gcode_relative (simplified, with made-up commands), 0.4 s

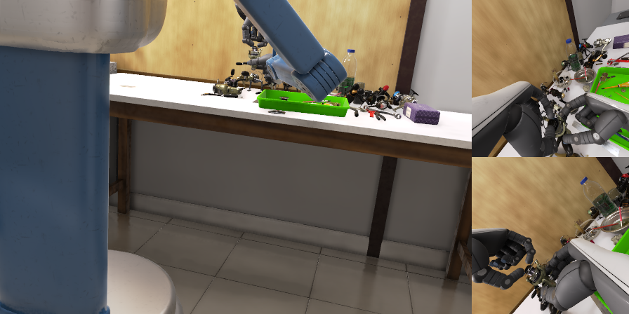R 901 -222 892, 51 85 -11, 85 -52 -9, 23, tips 20 43 176, 33 87 178, 8 88 177, -15 61 79, -31 59 72. L 916 -210 952, -13 -5 -99, -88 47 9, 4, tips 19 -47 156, 32 -81 158, 9 -64 107, -14 -58 95, -30 -56 85. Camera -987 -665 1040, 93 24 -28, 27 -96 8

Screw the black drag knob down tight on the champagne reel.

T1 G91 G1 X0.0 Y0.0 Z0.0 A0.0 B0.0 C0.0 S7.7
T2 G91 G1 X0.0 Y0.0 Z0.0 A0.0 B0.0 C0.0 S0.0
T2 M100 (thumb) -6.4 3.7 1.1
T2 M100 (index) 5.0 -2.6 0.8
